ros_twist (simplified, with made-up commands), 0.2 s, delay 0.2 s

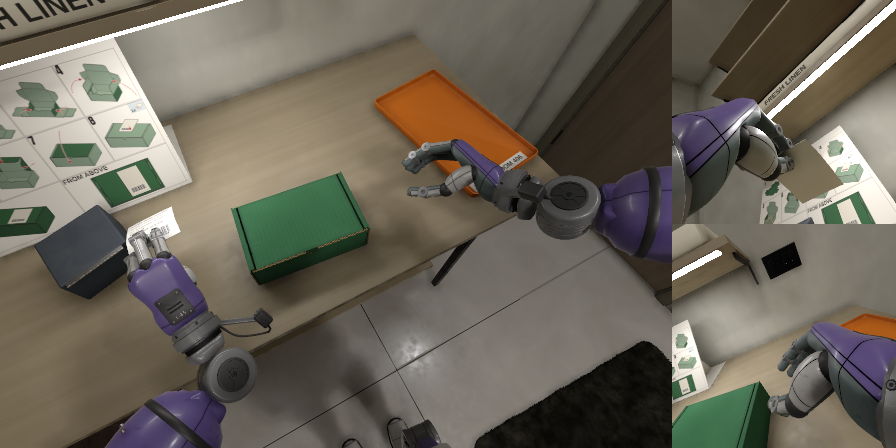R 479 -185 1034, 36 79 -50, 93 -35 12, 37, tips 15 21 124, 21 72 126, 4 73 125, -13 73 121. L 517 233 1055, 94 25 -23, -22 -7 -97, 0, tips 15 -40 123, 24 -51 125, 6 -52 124, -10 -43 56. Base. Camera 213 61 1500, 44 -17 -88, -39 -92 -1

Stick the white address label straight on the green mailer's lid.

right_twist: {linear: {x: 0.014, y: 0.007, z: 0.000}, angular: {x: -0.39, y: -0.22, z: 0.59}}
right_gripper: {position: 0.037}
right_thumb: {thumb_x: 0.000, thumb_y: 0.000, thumb_z: 0.000}
right_index: {index_x: 0.000, index_y: 0.000, index_z: 0.000}
right_middle: {middle_x: 0.000, middle_y: 0.000, middle_z: 0.000}
right_ring: {ring_x: 0.000, ring_y: 0.000, ring_z: 0.000}
left_twist: {linear: {x: -0.033, y: -0.219, z: -0.007}, angular: {x: 0.00, y: -0.06, z: -0.24}}
left_gripper: {position: 0.000}
left_thumb: {thumb_x: 0.000, thumb_y: 0.000, thumb_z: 0.000}
left_index: {index_x: 0.000, index_y: 0.000, index_z: 0.000}
left_middle: {middle_x: 0.000, middle_y: 0.000, middle_z: 0.000}
left_ring: {ring_x: 0.000, ring_y: 0.000, ring_z: 0.000}
cmd_vel: {linear: {x: 0.000, y: 0.000}, angular: {z: 0.00}}
